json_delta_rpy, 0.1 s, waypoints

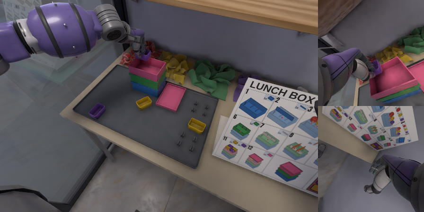R 261 -272 281, -79 -26 -55, 60 -48 -64, 46, tips 15 16 124, 21 78 125, 4 78 125, -12 79 122. L 600 321 187, 14 0 -99, -99 -7 -14, 0, tips 15 -40 124, 23 -52 125, 6 -54 125, -10 -43 56. Base. Head 24 54. Camera 135 30 567, 54 24 -81, 41 -91 0

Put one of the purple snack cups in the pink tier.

{"right": {"position": {"x": -0.1, "y": -0.2, "z": -0.1}, "rotation": {"roll": 0.1, "pitch": -0.1, "yaw": 0.0}, "thumb": {"thumb_x": -0.1, "thumb_y": 0.3, "thumb_z": 0.5}, "index": {"index_x": 0.0, "index_y": 0.2, "index_z": 0.0}, "middle": {"middle_x": 0.0, "middle_y": -0.6, "middle_z": -0.9}, "ring": {"ring_x": 0.0, "ring_y": 0.1, "ring_z": -0.1}}, "left": {"position": {"x": -2.0, "y": -0.7, "z": -8.1}, "thumb": {"thumb_x": 2.3, "thumb_y": -16.0, "thumb_z": -6.4}, "index": {"index_x": -2.1, "index_y": 8.3, "index_z": -2.9}, "middle": {"middle_x": -1.1, "middle_y": 6.9, "middle_z": -3.6}, "ring": {"ring_x": 0.0, "ring_y": 0.4, "ring_z": 0.3}}, "base": {"forward": 0.1, "left": -0.1, "turn_left": 0.0}, "head": {"pan": 0.0, "tilt": -0.8}}
